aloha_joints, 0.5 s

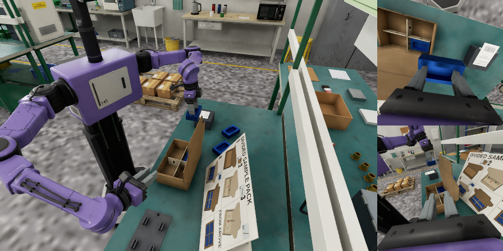R joints 91 54 71 75 20 -87 102, 549 -180 256, -12 96 -26, 99 13 0, 22. L joints 89 63 100 124 -51 -121 124, 437 224 258, 11 5 -99, -39 92 0, 59. Torso joints 796. Base. Camera 916 -433 820, -48 61 -63, 79 61 0
[1.558, 1.092, 1.749, 2.157, -0.886, -2.103, 2.171, 0.63, 1.591, 0.941, 1.242, 1.314, 0.346, -1.523, 1.772, 0.23, 0.796, 0.000, 0.000, 0.000]

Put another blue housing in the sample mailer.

[1.325, 0.594, 1.792, 1.875, -1.137, -2.114, 2.318, 0.74, 1.585, 0.943, 1.248, 1.315, 0.343, -1.522, 1.771, 0.23, 0.797, 0.000, 0.000, 0.000]
